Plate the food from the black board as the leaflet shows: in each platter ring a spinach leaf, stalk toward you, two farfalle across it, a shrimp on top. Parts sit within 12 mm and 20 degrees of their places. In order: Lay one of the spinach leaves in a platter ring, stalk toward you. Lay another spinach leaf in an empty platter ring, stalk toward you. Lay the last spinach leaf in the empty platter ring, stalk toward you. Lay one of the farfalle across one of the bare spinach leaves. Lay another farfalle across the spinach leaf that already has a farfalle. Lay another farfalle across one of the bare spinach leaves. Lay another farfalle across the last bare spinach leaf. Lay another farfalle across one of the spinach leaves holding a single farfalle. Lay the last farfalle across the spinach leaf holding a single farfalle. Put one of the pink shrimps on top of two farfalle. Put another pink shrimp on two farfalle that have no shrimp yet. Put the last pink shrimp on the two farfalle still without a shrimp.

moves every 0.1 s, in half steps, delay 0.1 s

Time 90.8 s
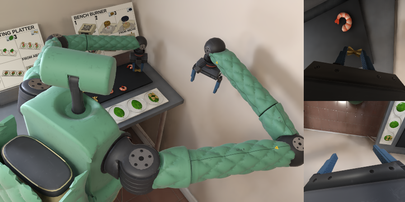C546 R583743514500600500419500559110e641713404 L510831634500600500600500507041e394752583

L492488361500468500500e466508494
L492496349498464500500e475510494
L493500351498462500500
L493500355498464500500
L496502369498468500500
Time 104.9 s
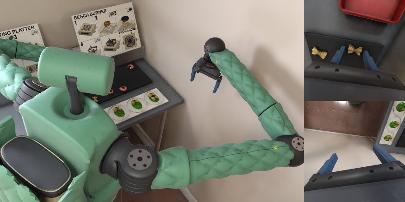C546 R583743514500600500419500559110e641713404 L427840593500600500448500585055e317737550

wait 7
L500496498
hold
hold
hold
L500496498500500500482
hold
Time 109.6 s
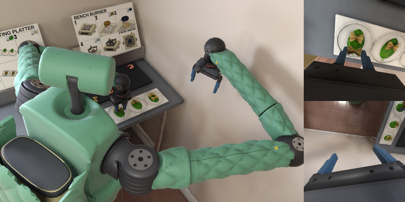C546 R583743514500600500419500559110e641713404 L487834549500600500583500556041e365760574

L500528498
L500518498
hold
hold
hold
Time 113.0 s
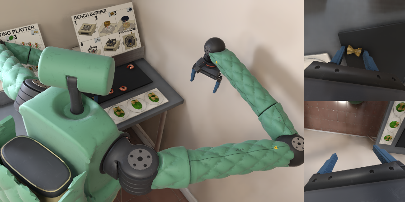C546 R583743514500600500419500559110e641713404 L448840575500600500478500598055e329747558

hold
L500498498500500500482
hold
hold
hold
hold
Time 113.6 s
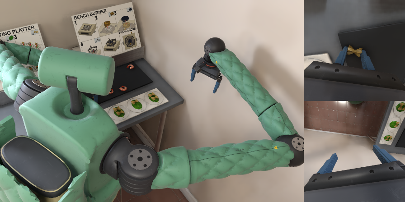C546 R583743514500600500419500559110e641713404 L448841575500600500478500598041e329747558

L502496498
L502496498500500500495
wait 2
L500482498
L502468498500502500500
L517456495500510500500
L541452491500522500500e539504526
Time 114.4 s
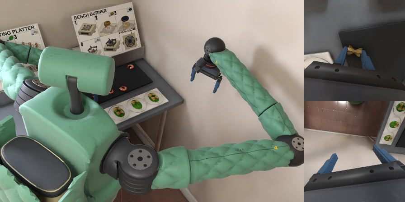C546 R583743514500600500419500559110e641713404 L449837575500600500479500598041e329746558

L579460486500540500500e570520543
L611474483500558500500
L628488480500568502500
L634494479502572500500
L632496479502570500500e634540548
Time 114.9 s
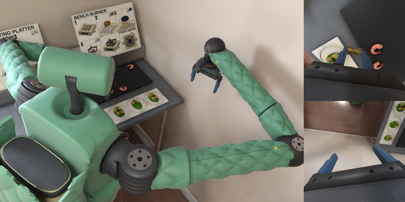C546 R584744514500600500419500559110e641713404 L474830572499600499525501597041e352754570

L630496478502570498500e637530543
L614500480502560500500
L601506483500554500500
L579510486500542500500
L563512489500534498500
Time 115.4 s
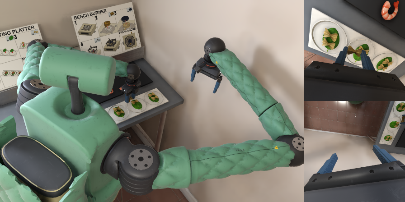C546 R583743514500600500419500559110e640713404 L504831568499600500573501568041e382760578

L539510493502522498500
L526506496500514498500
L510500496500506500500
hold
hold
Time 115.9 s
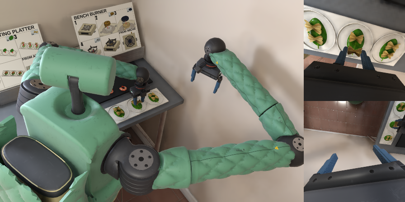C546 R583743514500600500419500559110e641713404 L513834567500600500583500556041e388762579

hold
hold
hold
L498498500
L496498501
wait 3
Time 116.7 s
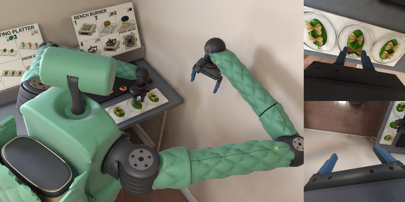C546 R583743514500600500419500559110e641713404 L512834567500600500583500556041e388762579

L500516498
L500530498
L497530496
L498516498
L498506498
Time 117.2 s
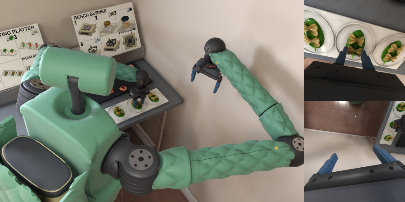C546 R584743514500600500419500559110e641713404 L512839567499600500583500556041e388764578

hold
hold
hold
L500498498500500500517
hold
hold
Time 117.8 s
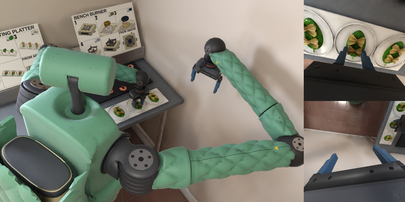C546 R584743514500600500419500559110e641713404 L512840567500600500583500556042e388764578

L498496498
hold
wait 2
L500496498
L500490498
L500480498
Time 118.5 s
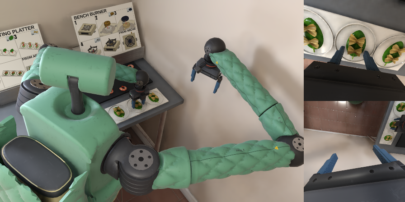C546 R583743514500600500419500559110e641713404 L512839567500600500583500556058e388764578

L490466504500494498500e499484504
L479456510500482500500
L457458524500462500500
L433470538500440500500
L415484551500422500500
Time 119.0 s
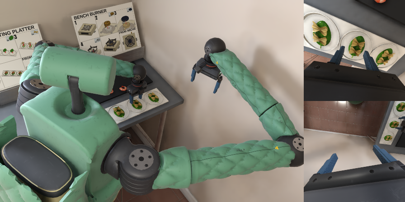C546 R584743514500600500419500559110e641713404 L504831572500600500565500576058e378759578

L408492554500414500500
L406498555500412500500e426488480
L408498554500412500500e423484479
L415500549500420500500e435488479
L424500544500428500500e448490481
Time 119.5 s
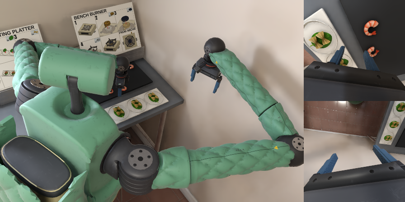C546 R583743514500600500419500559110e641713404 L480830586500600500493500600058e356755572

L437502537500438500500
L450504529500452500500
L463502521500466502500
L476502512500478502500
L489500504502488500500
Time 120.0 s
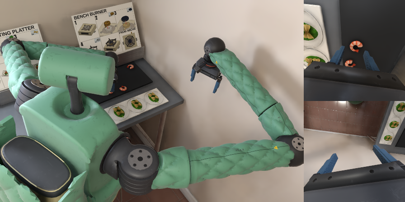C546 R583743514500600500419500559110e641713404 L468832593500600500454500589058e346753567

hold
hold
L502496498
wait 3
L501496496
L503494495
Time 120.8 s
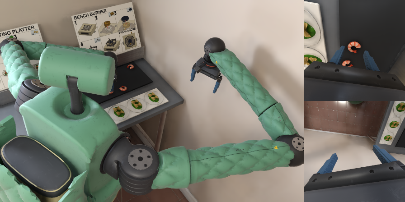C546 R583743514500600500419500559110e641713404 L467832594500600500452500588058e346753567

hold
hold
L500498498
L500500498
L497516496
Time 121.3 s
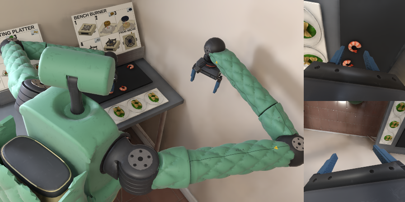C546 R583743514500600500419500559110e641713404 L468832594500600500452500588058e346753567

L497530496500502500500
L497536496
L499530496500502500500
L500520498
L500508498
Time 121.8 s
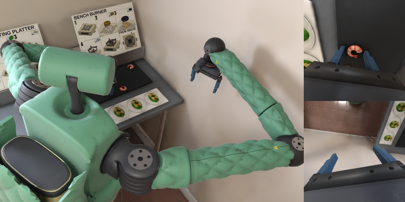C546 R583743514500600500419500559110e641713404 L467840593500600500454500589058e347756567

hold
L499498496
hold
hold
L500496498500500500480
hold
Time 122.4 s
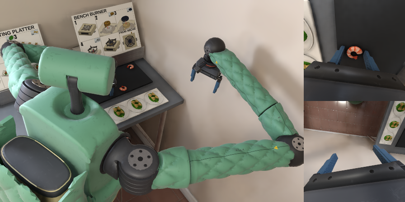C546 R583743514500600500419500559110e641713404 L467841593500600500454500589055e347756567

hold
hold
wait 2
L502482498
L504468497500502500500
L516454497500514500500
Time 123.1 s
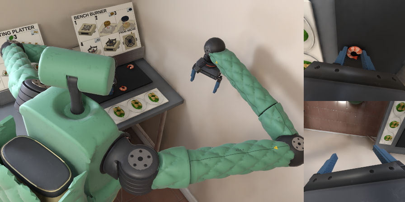C546 R583743514500600500419500559110e641713404 L468838593500600500454500589042e346755567

L535452494500530500500e540494521
L569460490500556502500
L598474489500580502500
L616488488500594500500
L620494487500600500500e620518536
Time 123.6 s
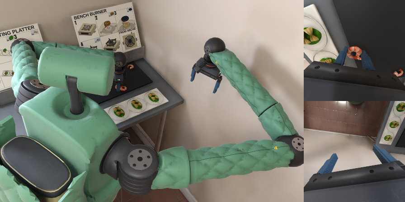C546 R583743514500600500419500559110e641713404 L487830592500600500508500600042e363757574

L621494485502602500500e625512533
L617494486502600498500e624510527
L615496486500598498500e625510521
L613496487500596500500e625504517
L605498488502588500500
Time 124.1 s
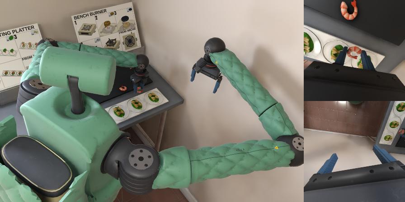C546 R583743514500600500419500559110e641713404 L519830590500600499584501554042e393758581

L588502491502574500500
L570504492500562498500
L554504493500548498500
L534502496502532498500
L520500497502518500500
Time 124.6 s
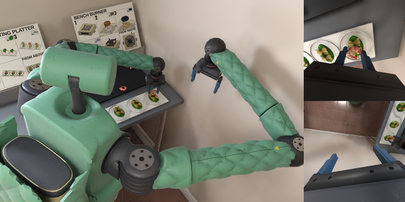C546 R584743514500600500419500559110e641713404 L536832588500600500600500505042e410758582

L508498497500508500500
L502498500
hold
hold
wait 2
L496498499
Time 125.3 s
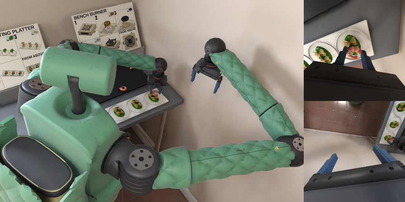C546 R584743514500600500419500559110e641713404 L538832588500600500600500501042e412758582

L494498499
hold
hold
hold
L498514500
L498530498
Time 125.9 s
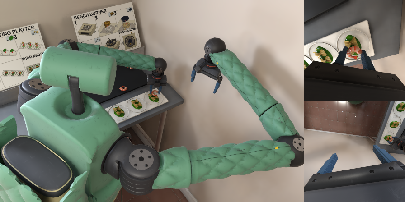C546 R584743514500600500419500559110e641713404 L537832588500600500600500501042e412759582

L498530498
L498516498
hold
hold
hold
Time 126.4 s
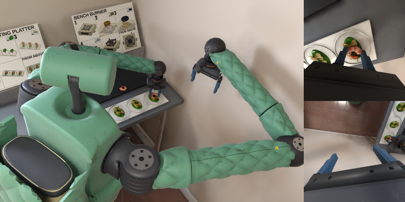C546 R584743514500600500419500559110e641713404 L537838588500600500600500501042e412761581

hold
L498498498500500500516
hold
hold
hold
hold
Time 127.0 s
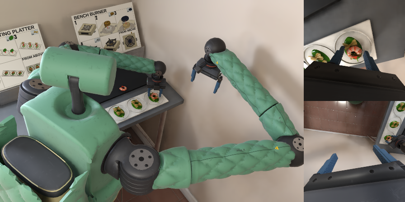C546 R584743514500600500419500559110e641713404 L537838588500600500600500501058e412761581

L498494498
L498492500
L500486500
L498480500
L490468514500492498500e503486504
L478464534500482500500
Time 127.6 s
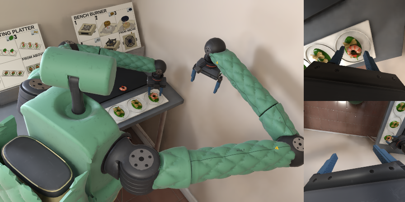C546 R584743514500600500419500559110e641713404 L536834589500600500600500504058e411759582

L461470566500464500500
L447480590500450500500
L438490610500442500500
L435494617500436500500e476498500
L433498615500436500500e484498501
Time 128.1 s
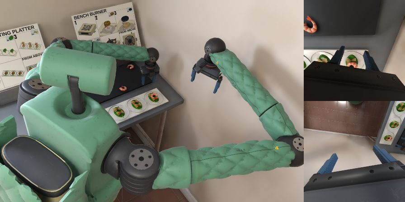C546 R583743514500600500419500559110e641713404 L523830613500600499589500546058e401756582

L433496617502436500500e488498500
L437496614502438500500e500502500
L439498608502442500500e506504499
L442500599502444500500e512504500
L451504583500452500500
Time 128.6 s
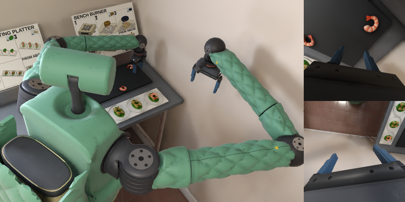C546 R583743514500600500419500559110e641713404 L506830643500600500550500586058e395754582

L461512568500462500500
L470518552502472502500
L479524534502480502500
L489524518502488500500
L493526507
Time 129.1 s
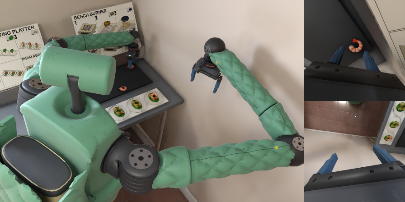C546 R583743514500600500419500559110e641713404 L499836656500600500528500596058e397757582

L498524500
L500518498
L501508496
L499502496
hold
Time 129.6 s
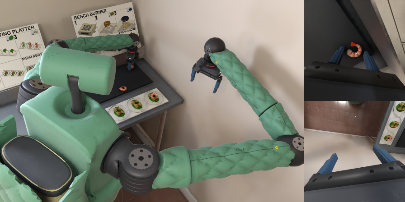C546 R583743514500600500419500559110e641713404 L499841656500600500528500596058e398759581

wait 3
L502496498
L503496495
L503494495
hold
hold
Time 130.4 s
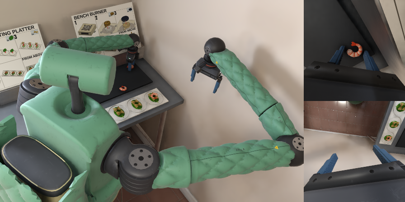C546 R583743514500600500419500559110e641713404 L499841656500600500528500596058e398759581

hold
L500496498500500500480
hold
hold
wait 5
L499484496
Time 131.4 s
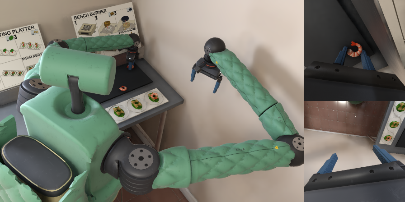C546 R583743514500600500419500559110e641713404 L499840656500600500528500596042e398759581

L499468494500496500500
L500454478500486500500e507486505
L504452453500472500500e496492503
L512458417500450500500e483512495
L515472386498430500500e478524492
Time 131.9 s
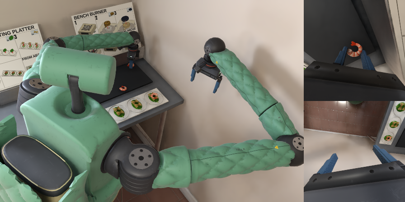C546 R583743514500600500419500559110e641713404 L500831646500600501507499600042e391757581

L517486373498422500500
L516494369498418500500
L518498369498418500500
L516500369498420500500
L517500365498418500500e502530489
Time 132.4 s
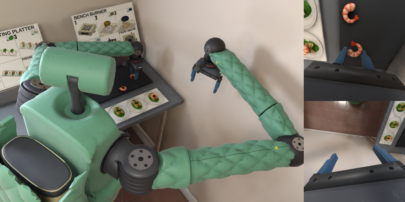C546 R583743514500600500419500559110e641713404 L505830613500600500439500579042e383763578

L517498365500416500500
L517498365500416500500
L515500378498424500500
L514502394498434500500
L511506411498444500500
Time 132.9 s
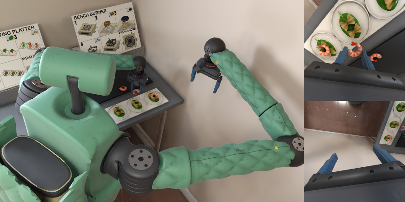C546 R583743514500600500419500559110e641713404 L510830581500600500402500520042e383772574

L509506432500458500500e519526493
L505504457500472500500
L502500475500484500500
L500500486
hold
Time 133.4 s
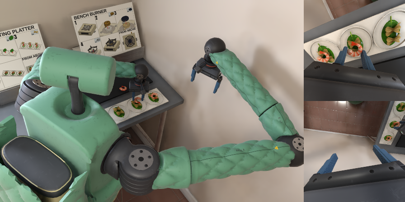C546 R583743514500600500419500559110e641713404 L511832570500600500400500497042e385776573

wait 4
L498498498
hold
hold
L498514500
L498530500
L498530498
L500516498
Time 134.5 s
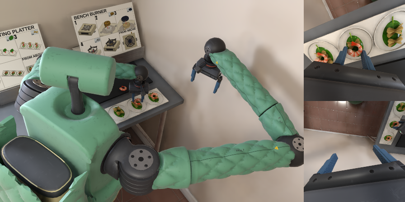C546 R583743514500600500419500559110e641713404 L511836571499600500400499497042e385778572

L500506500
hold
hold
hold
L498496498500500498517
hold
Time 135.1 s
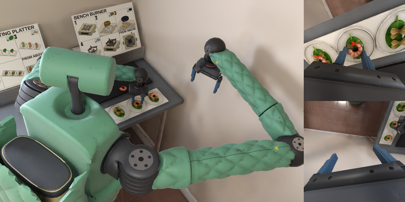C546 R583743514500600500419500559110e641713404 L511838571500600500400500497042e385778572

hold
hold
L500496498
hold
L500490498
L498484498
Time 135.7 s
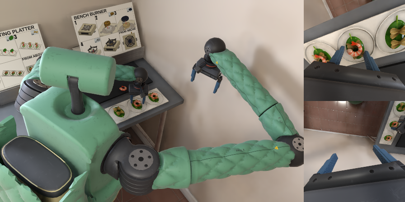C546 R584743514500600500419500559110e641713404 L511837571500600500400500497059e384778572

L493474507500498500500
L481466521
L462466549500494500500
L441474579500490500500e458466505
L431486593500490500500
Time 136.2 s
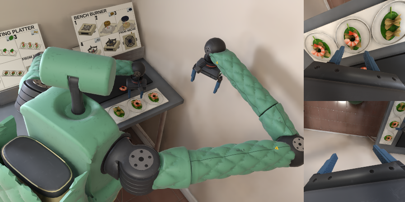C546 R584743514500600500419500559110e641713404 L504831580500600500400500493059e377772573

L431496593500490500500
L442504575500492500500
L454504563502492502500
L469504544
L478502528500496500500
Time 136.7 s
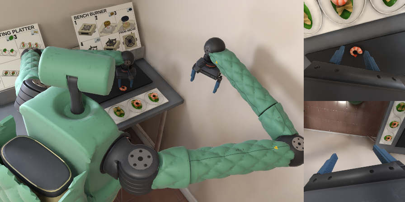C546 R583743514500600500419500559110e641713404 L490831600500600500401500486059e367768571

L488498512
L496496503
hold
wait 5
L501496496
hold
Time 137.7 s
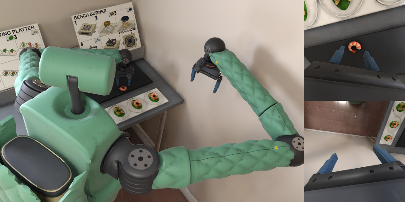C546 R583743514500600500419500559110e641713404 L488832602500600500401500485059e365767571

hold
hold
L500514498502504500500
L498532498502506500500
L498538498500506500500
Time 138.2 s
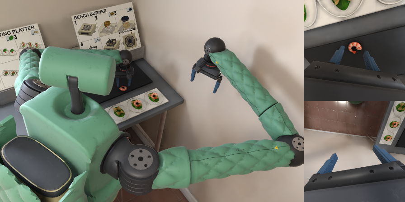C546 R583743514500600500419500559110e641713404 L488835601500600500401500487059e366769571

L500532498500504500500e516512501
L499522496
L500508498500502500500
L500500498
hold
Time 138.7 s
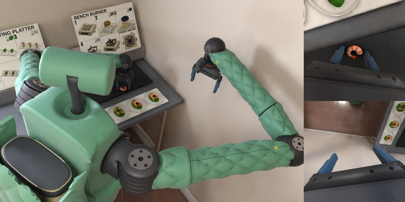C546 R583743514500600500419500559110e641713404 L488841602500600500401500490059e366770571

hold
hold
L500496498500500500480
hold
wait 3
L499498496502500500495
